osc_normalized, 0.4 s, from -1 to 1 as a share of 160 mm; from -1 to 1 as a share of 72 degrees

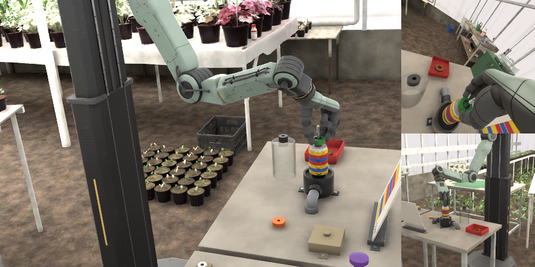R 657 -40 187, 0 0 -100, 56 83 0, 30, tips 19 30 148, 31 80 150, 8 79 150, -13 52 67. Base. Camera 973 -1481 815, -41 83 -37, 91 40 -9

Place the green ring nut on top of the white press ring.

[-0.004, -0.001, -0.033, 0.003, 0.005, -0.350, 0.74, -0.002, 0.009, 0.000, 0.000, 0.000, 0.000, 0.001, -0.008, 0.000, 0.000, 0.000, 0.000, 0.000, 0.000, 0.000]
